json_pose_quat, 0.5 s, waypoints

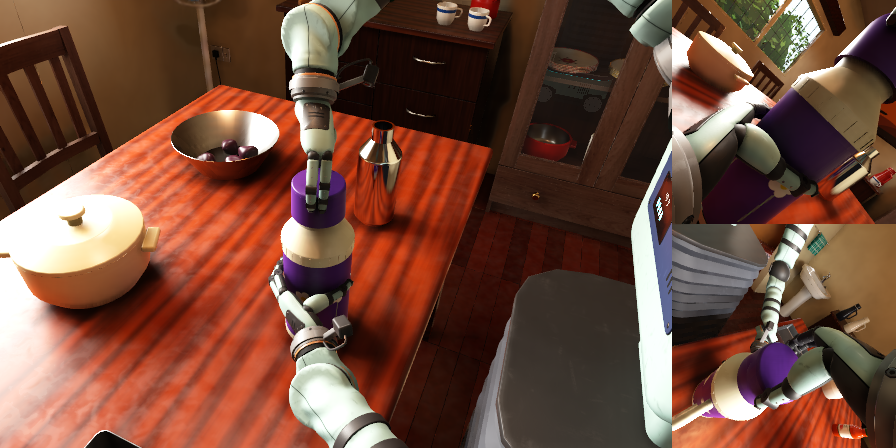R 450 -110 287, 0 0 -100, -37 93 0, 70, tips 13 -3 105, 18 80 106, 3 80 105. L 448 -103 128, -3 -100 3, -100 3 0, 81, tips 14 13 102, 19 -97 98, 4 -98 100. Base. Camera 227 407 674, 28 -73 -63, -92 -38 4
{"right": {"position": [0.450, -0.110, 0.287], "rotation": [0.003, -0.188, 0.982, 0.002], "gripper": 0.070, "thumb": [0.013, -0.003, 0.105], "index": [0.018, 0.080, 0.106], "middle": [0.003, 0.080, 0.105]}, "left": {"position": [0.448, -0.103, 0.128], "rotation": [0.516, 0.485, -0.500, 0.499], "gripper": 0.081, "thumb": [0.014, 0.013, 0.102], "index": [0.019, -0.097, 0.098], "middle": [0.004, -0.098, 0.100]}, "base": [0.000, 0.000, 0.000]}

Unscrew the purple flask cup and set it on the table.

{"right": {"position": [0.452, -0.110, 0.286], "rotation": [-0.001, -0.491, 0.871, 0.002], "gripper": 0.069, "thumb": [0.013, -0.004, 0.105]}, "left": {"position": [0.448, -0.104, 0.128], "rotation": [0.516, 0.484, -0.501, 0.498], "thumb": [0.011, -0.021, 0.104], "index": [0.018, -0.077, 0.103], "middle": [0.004, -0.082, 0.102]}}
